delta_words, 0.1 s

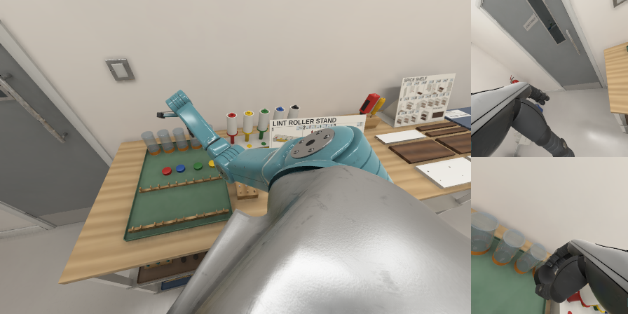R -195 451 608, 0 100 0, 9 0 100, 34, tips 15 22 124, 21 70 125, 4 71 125. L -536 88 -141, 0 100 0, 85 0 -53, 96, tips 15 12 123, 21 -106 124, 4 -106 125. Base. Head -58 46. Camera 617, 0 72 70, 100 0 0

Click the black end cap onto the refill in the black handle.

R right 30 up 34 away 29 tipaway 0 close 15t503532490i499477493m501489497 L right 0
